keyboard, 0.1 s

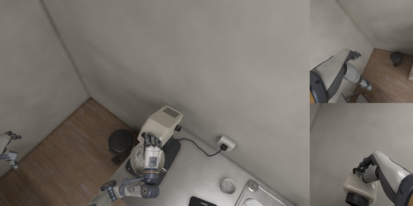R -32 907 321, -18 42 89, 29 -84 46, 3, tips 15 38 123, 21 58 126, 4 54 124, -12 54 122, -28 56 109. L -525 789 227, 0 100 0, 26 0 -97, 96, tips 15 12 123, 21 -106 124, 4 -106 125, -13 -107 122, -28 -104 102. Camera 2289, 1 87 49, 100 -1 0

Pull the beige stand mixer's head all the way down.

R> a7 f13 s11 i2 l2 x3 thumb 0 -2 1 index 0 1 1 middle 0 1 0
